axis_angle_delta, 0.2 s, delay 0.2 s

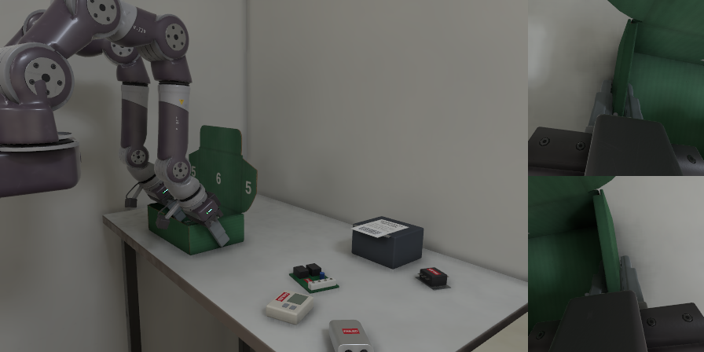R 450 -121 24, 54 1 -84, 1 -100 0, 14. L 450 109 27, 54 1 -84, 1 -100 0, 13. Base. Camera -68 -961 375, 60 77 -19, 79 -61 0

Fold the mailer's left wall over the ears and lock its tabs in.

right position: 0.0 -0.1 -0.7; rotation: 0.05 -0.99 0.13 1.6; gripper: 1.1
left position: 0.1 -0.1 -1.4; rotation: 0.26 -0.70 -0.66 0.7; gripper: 0.0
base: 0.0 0.0 0.0
